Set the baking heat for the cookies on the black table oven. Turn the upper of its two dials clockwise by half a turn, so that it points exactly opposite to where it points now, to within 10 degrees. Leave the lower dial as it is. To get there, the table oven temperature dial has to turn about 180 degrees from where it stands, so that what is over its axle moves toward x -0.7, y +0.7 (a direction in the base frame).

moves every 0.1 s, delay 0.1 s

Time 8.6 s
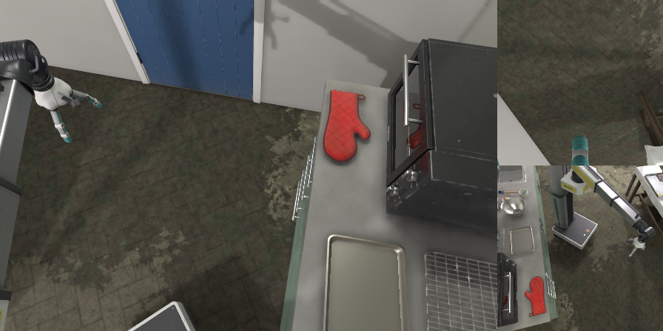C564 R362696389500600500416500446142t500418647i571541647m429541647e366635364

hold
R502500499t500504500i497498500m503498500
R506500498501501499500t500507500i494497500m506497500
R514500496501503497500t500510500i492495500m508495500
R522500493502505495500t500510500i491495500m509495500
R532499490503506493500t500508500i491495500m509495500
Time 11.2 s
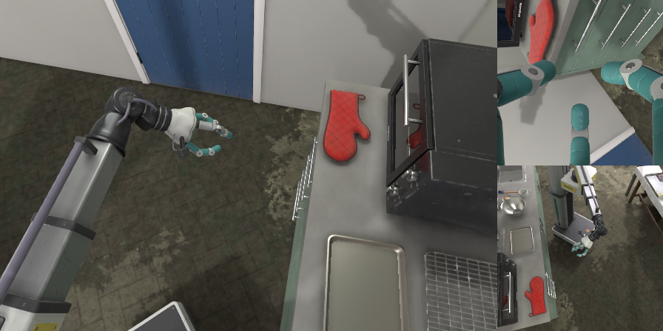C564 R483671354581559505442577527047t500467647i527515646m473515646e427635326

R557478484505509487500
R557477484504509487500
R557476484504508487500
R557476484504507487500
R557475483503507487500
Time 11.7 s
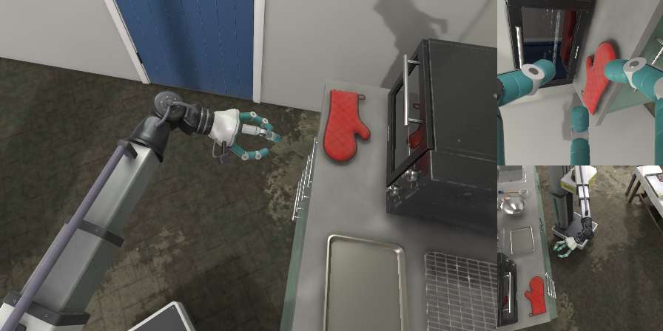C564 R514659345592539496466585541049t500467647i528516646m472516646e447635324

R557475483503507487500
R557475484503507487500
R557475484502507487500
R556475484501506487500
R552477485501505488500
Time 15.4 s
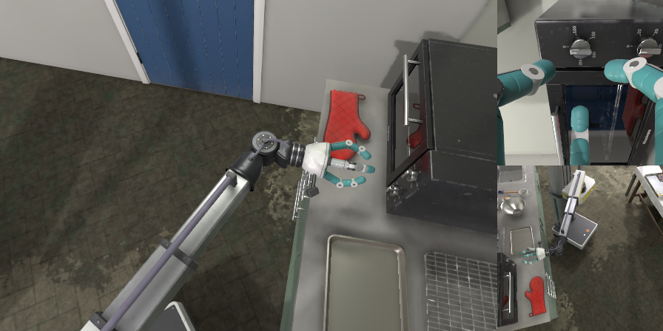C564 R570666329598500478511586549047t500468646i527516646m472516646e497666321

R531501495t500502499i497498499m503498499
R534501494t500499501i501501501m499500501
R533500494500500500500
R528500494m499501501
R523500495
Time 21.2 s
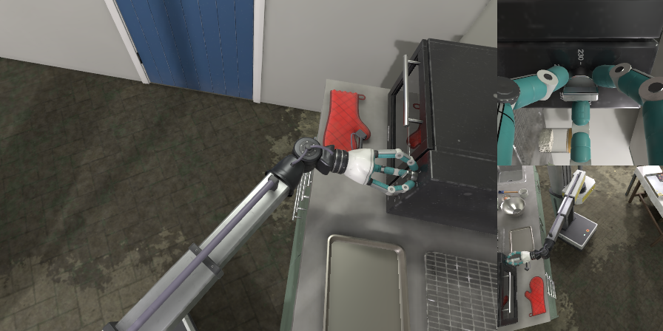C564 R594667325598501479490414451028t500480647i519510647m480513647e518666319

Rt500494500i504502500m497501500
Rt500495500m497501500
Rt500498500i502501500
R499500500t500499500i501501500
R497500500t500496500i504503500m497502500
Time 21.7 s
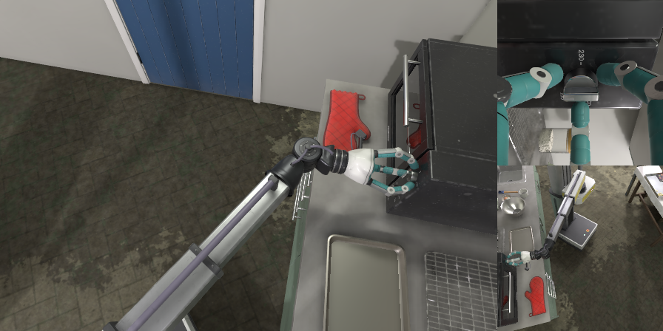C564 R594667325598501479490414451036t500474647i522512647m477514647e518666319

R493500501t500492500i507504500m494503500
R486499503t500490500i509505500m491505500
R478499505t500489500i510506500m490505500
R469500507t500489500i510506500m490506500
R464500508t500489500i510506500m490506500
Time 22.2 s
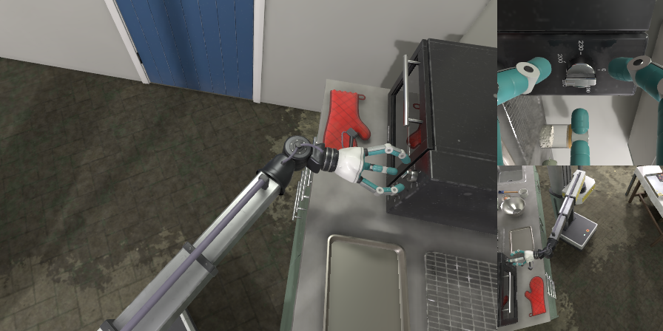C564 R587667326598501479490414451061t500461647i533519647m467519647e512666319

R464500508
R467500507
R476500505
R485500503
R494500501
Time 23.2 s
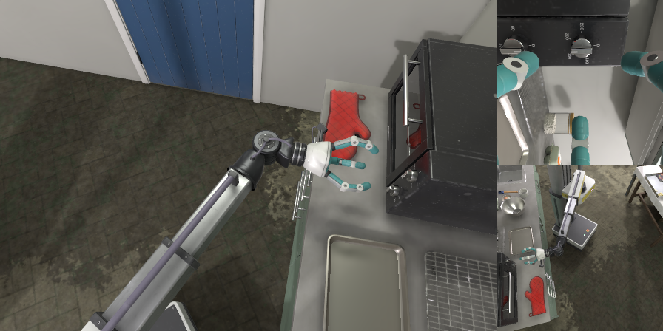C564 R570667330598501479490414451079t500452647i541524647m458524647e495666322

hold
hold
hold
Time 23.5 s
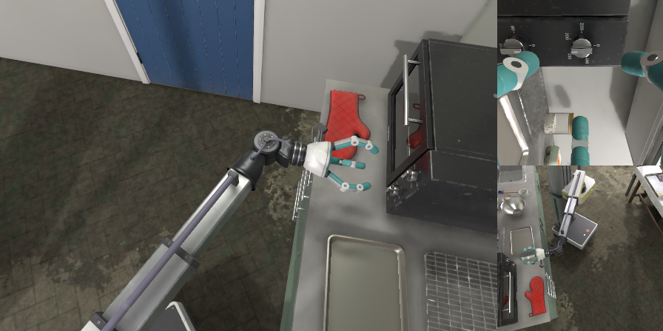C564 R570667330598501479490414451079t500452647i541524647m458524647e495666322

hold
hold
hold
hold
hold
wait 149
done
